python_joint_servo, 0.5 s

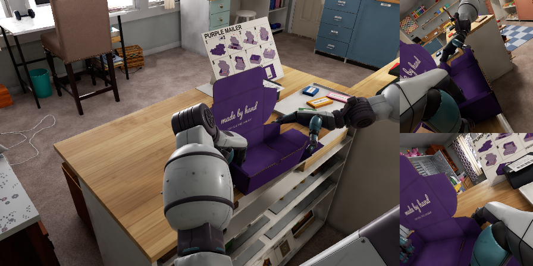R joints 28 67 -50 119 29 -5 99, 534 -156 34, 6 90 -44, 100 -8 -3, 119, tips 23 -23 146, 29 137 148, 6 143 146. L joints 39 37 -29 112 76 -83 -46, 551 114 40, 1 -5 -100, -2 100 -5, 5, tips 21 -42 152, 29 -66 154, 6 -69 154. Torso joints 533. Base. Camera 105 647 652, 61 -56 -57, -68 -74 0
right.servo_j([0.481, 1.176, -0.869, 2.082, 0.500, -0.084, 1.722])
right.gripper.move(0.119)
right.move_thumb(0.023, -0.023, 0.146)
right.move_index(0.029, 0.137, 0.148)
right.move_middle(0.006, 0.143, 0.146)
left.servo_j([0.682, 0.646, -0.508, 1.956, 1.330, -1.452, -0.806])
left.gripper.move(0.005)
left.move_thumb(0.021, -0.042, 0.152)
left.move_index(0.029, -0.066, 0.154)
left.move_middle(0.006, -0.069, 0.154)
torso.move(0.533)
base.move(0.000, 0.000, 0.000)

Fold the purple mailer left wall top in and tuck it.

right.servo_j([0.485, 1.181, -0.876, 2.077, 0.504, -0.074, 1.722])
right.move_thumb(0.021, -0.026, 0.145)
right.move_index(0.029, 0.141, 0.146)
right.move_middle(0.006, 0.143, 0.147)
left.servo_j([0.683, 0.646, -0.509, 1.956, 1.330, -1.453, -0.805])
left.gripper.move(0.000)
left.move_thumb(0.023, -0.056, 0.148)
left.move_index(0.029, -0.057, 0.150)
left.move_middle(0.007, -0.064, 0.151)
